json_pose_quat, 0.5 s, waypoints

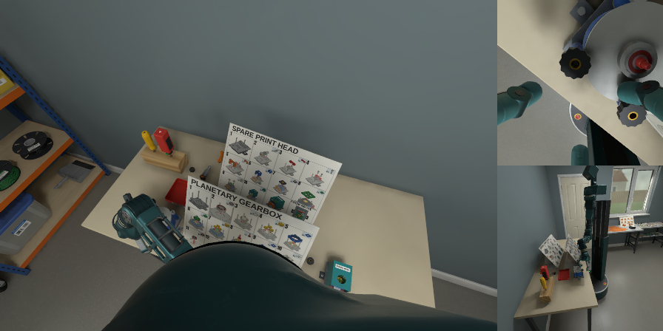R 412 270 94, 0 0 -100, -33 -94 0, 79, tips 0 -48 152, 41 24 152, -42 24 152. Base. Camera 101 -17 861, 55 -13 -83, -23 -97 0
{"arm": {"position": [0.412, 0.270, 0.094], "rotation": [0.001, 0.986, -0.169, -0.001], "gripper": 0.079, "thumb": [0.000, -0.048, 0.152], "index": [0.041, 0.024, 0.152], "middle": [-0.042, 0.024, 0.152]}, "base": [0.000, 0.000, 0.000]}

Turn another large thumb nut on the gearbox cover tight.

{"arm": {"position": [0.378, 0.242, 0.094], "rotation": [0.001, 0.986, -0.168, 0.000], "gripper": 0.080}}
